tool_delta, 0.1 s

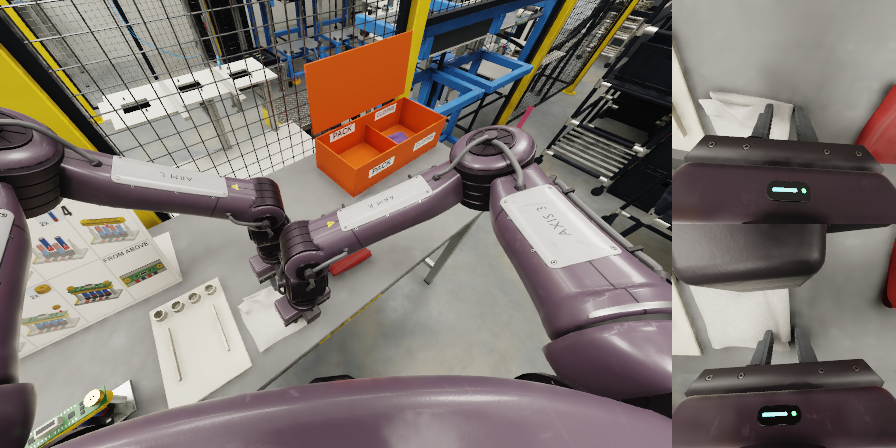R -81 612 193, -13 99 3, 81 9 59, 30. L -141 613 275, -3 99 -11, 81 9 58, 30. Base. Head -6 53. Camera 629, 0 80 60, 100 0 0

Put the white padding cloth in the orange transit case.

R500500503 L501501503500500500500 B500500500
